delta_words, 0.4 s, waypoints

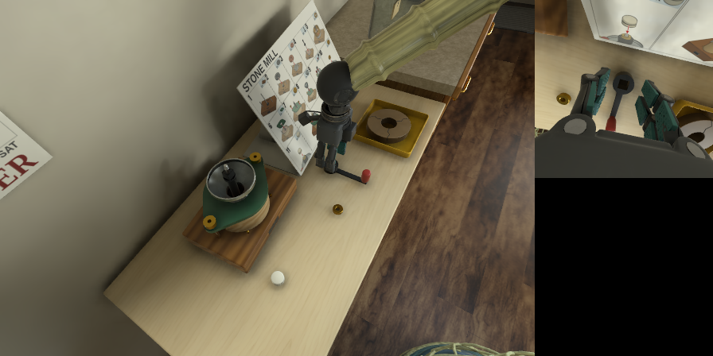R 99 618 490, 0 100 1, 54 -1 84, 54. Camera 675, -9 82 57, 99 12 0

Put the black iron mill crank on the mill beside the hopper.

R right 2 down 36 near 1 ccw 1
